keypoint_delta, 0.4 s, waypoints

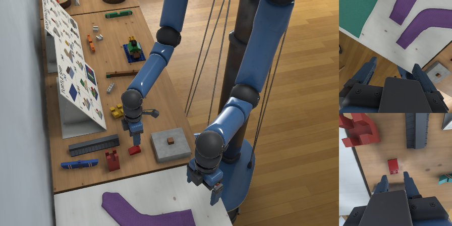R -120 1178 967, 0 100 0, -37 0 93, 41. L 122 996 616, 0 100 0, -64 0 77, 94. Base. Camera 1258, 1 73 69, 100 -2 0

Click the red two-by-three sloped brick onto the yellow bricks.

R501503496499499499499499499 L500499501 B500500500
